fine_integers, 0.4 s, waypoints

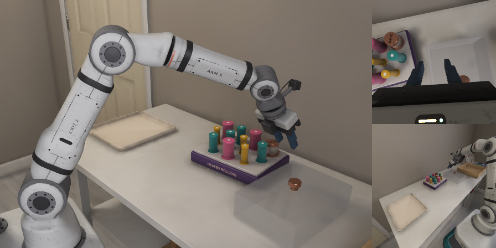R 680 -218 180, 50 4 -86, 7 -100 0, 42. Camera -99 -916 676, 49 77 -40, 84 -54 -1
68019,-21801,18048,-30095,-965,-8164,4192

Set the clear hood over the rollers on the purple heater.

63053,-29205,16302,-30646,1884,-8263,4192
